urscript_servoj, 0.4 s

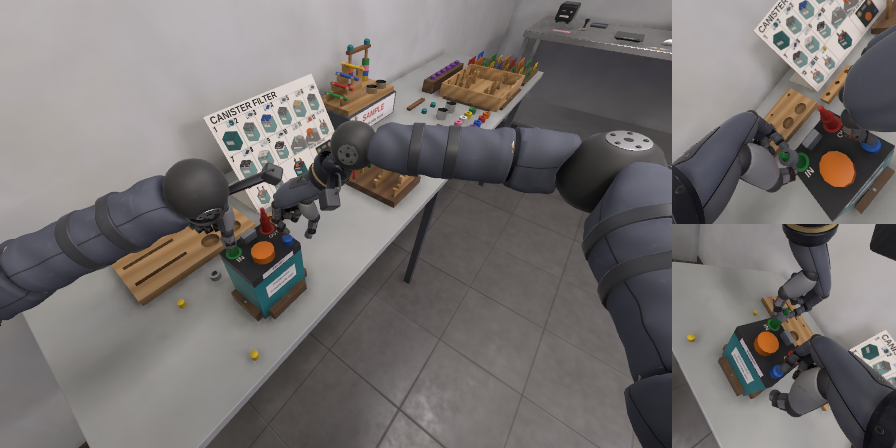R joints 92 25 -97 92 99 -47 -11, 534 30 192, -1 0 -100, 28 96 0, 17, tips 15 24 124, 15 70 125, 7 43 74, -10 40 66, -22 39 60. L joints 68 38 -67 118 40 -108 88, 524 163 202, 0 0 -100, -91 -42 0, 13, tips 15 -26 124, 15 -65 126, 6 -43 74, -10 -40 66, -21 -39 60. Torso joints 768. Base. Head -6 46. Camera 131 -8 621, 69 -7 -72, -10 -99 0
servoj([1.6115, 0.4442, -1.6919, 1.6018, 1.7212, -0.8272, -0.1835]) # right
rq_move(209) # right
set_thumb([0.015, 0.024, 0.124]) # right
set_index([0.015, 0.070, 0.125]) # right
set_middle([0.007, 0.043, 0.074]) # right
set_ring([-0.010, 0.040, 0.066]) # right
set_little([-0.022, 0.039, 0.060]) # right
servoj([1.1910, 0.6675, -1.1644, 2.0547, 0.7030, -1.8906, 1.5283]) # left
rq_move(221) # left
set_thumb([0.015, -0.026, 0.124]) # left
set_index([0.015, -0.065, 0.126]) # left
set_middle([0.006, -0.043, 0.074]) # left
set_ring([-0.010, -0.040, 0.066]) # left
set_little([-0.021, -0.039, 0.060]) # left
set_torso([0.768])
set_base([0.000, 0.000, 0.0000])
set_head([-0.1003, 0.7988])

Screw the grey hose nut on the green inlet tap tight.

servoj([1.6115, 0.4435, -1.6919, 1.6010, 1.7213, -0.8273, -0.1838]) # right
rq_move(208) # right
set_thumb([0.015, 0.025, 0.124]) # right
set_middle([0.006, 0.043, 0.074]) # right
servoj([1.1889, 0.6966, -1.1601, 2.0696, 0.7166, -1.8282, 1.4532]) # left
rq_move(255) # left
set_thumb([0.016, -0.042, 0.121]) # left
set_index([0.017, -0.052, 0.122]) # left
set_middle([0.006, -0.043, 0.070]) # left
set_ring([-0.010, -0.040, 0.062]) # left
set_little([-0.020, -0.039, 0.056]) # left
set_base([0.000, 0.000, -0.0001])
set_head([-0.1029, 0.7984])
